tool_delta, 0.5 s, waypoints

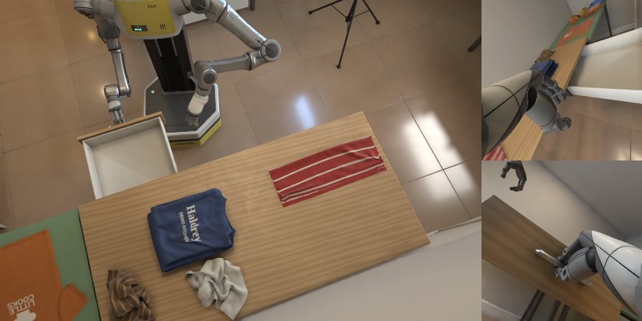R -634 1752 818, 31 42 -85, 14 -91 -40, 0, tips 17 42 134, 26 57 137, 6 51 133, -11 53 131. L -211 1507 742, -4 100 -8, 43 8 90, 40, tips 14 -23 134, 25 -79 135, 6 -79 135, -12 -79 131. Base. Camera 2459, 0 94 33, 100 0 0

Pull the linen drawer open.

R500500500500500500531t497482500i499518498m501522502r500519500 L500500500500500500501t500500500i500500500m500500500r500500500 B500500500
